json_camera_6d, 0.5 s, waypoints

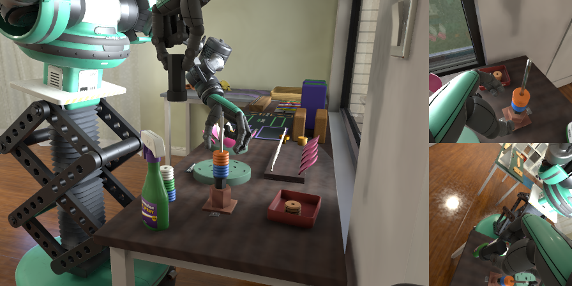R -59 -128 554, -3 96 27, -90 -15 41, 10, tips 15 30 124, 16 64 126, 6 45 63, -10 43 56, -22 42 51. L 19 6 834, -20 94 -28, -95 -11 31, 55, tips 15 -11 124, 24 -82 125, 6 -82 125, -10 -41 64, -22 -39 59. Base. Camera 370, 2 -96 -28
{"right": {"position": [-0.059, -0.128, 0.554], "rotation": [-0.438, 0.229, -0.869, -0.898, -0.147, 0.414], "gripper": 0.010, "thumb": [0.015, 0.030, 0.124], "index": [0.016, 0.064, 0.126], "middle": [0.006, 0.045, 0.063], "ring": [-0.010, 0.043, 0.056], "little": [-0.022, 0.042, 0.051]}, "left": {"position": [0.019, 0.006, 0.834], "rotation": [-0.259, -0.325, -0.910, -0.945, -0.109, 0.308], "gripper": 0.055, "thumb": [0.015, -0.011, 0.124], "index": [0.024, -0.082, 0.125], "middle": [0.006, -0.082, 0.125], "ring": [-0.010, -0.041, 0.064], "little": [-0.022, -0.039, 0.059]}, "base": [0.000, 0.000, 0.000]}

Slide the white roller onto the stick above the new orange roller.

{"right": {"position": [-0.059, -0.128, 0.554], "rotation": [-0.438, 0.229, -0.870, -0.899, -0.147, 0.414], "gripper": 0.000, "thumb": [0.016, 0.040, 0.121], "index": [0.016, 0.053, 0.122], "middle": [0.006, 0.045, 0.063], "ring": [-0.010, 0.044, 0.056], "little": [-0.021, 0.041, 0.051]}, "left": {"position": [-0.105, 0.015, 0.885], "rotation": [0.112, -0.545, -0.831, -0.986, 0.045, -0.162], "gripper": 0.055, "thumb": [0.015, -0.012, 0.124], "index": [0.024, -0.082, 0.125], "middle": [0.006, -0.082, 0.125], "ring": [-0.010, -0.040, 0.066], "little": [-0.021, -0.039, 0.059]}, "base": [0.000, 0.000, 0.000]}
